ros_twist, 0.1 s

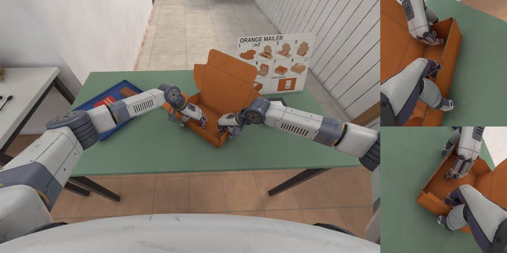R 501 -162 803, -10 -12 -99, 63 76 -16, 3, tips 15 31 123, 19 53 121, 6 46 66, -10 45 60, -22 42 52. L 554 -9 800, 1 6 -100, -1 100 6, 76, tips 14 -2 124, 21 -93 125, 3 -93 125, -12 -93 122, -27 -92 108. Base. Head 0 55. Camera 119 1 1404, 58 0 -81, 0 -100 0

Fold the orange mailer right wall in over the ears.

right_twist: {linear: {x: 0.000, y: 0.000, z: 0.028}, angular: {x: 0.10, y: -0.13, z: 0.02}}
right_gripper: {position: 0.000}
right_thumb: {thumb_x: 0.000, thumb_y: 0.000, thumb_z: 0.000}
right_index: {index_x: -0.004, index_y: 0.006, index_z: 0.009}
right_middle: {middle_x: 0.000, middle_y: 0.000, middle_z: 0.000}
right_ring: {ring_x: 0.000, ring_y: 0.000, ring_z: 0.000}
right_little: {little_x: 0.000, little_y: 0.000, little_z: 0.000}
left_twist: {linear: {x: 0.000, y: 0.000, z: 0.000}, angular: {x: 0.00, y: 0.00, z: 0.00}}
left_gripper: {position: 0.079}
left_thumb: {thumb_x: 0.000, thumb_y: 0.000, thumb_z: 0.000}
left_index: {index_x: 0.000, index_y: 0.000, index_z: 0.000}
left_middle: {middle_x: 0.000, middle_y: 0.000, middle_z: 0.000}
left_ring: {ring_x: 0.000, ring_y: 0.000, ring_z: 0.000}
left_little: {little_x: 0.000, little_y: 0.000, little_z: 0.000}
cmd_vel: {linear: {x: 0.000, y: 0.000}, angular: {z: 0.00}}
head: {pan: 0.00, tilt: 0.00}
